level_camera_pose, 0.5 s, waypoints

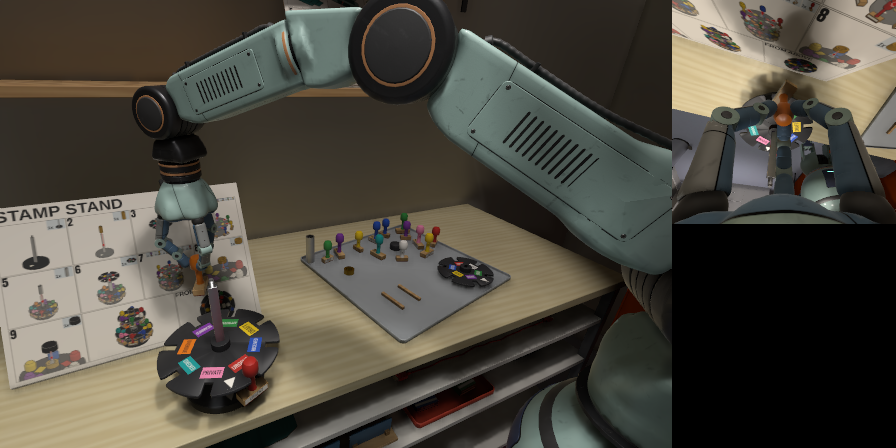R -240 310 520, 0 100 1, 97 -1 23, 19, tips 0 -17 146, 14 8 146, -15 9 146. Base. Camera 493, 1 41 91, 100 -3 0
R440578380500600501597499523019t500500500i500500500m500500500 B500500500

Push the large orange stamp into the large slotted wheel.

R425587359500600501599500510004t500510495i486491492m513493493
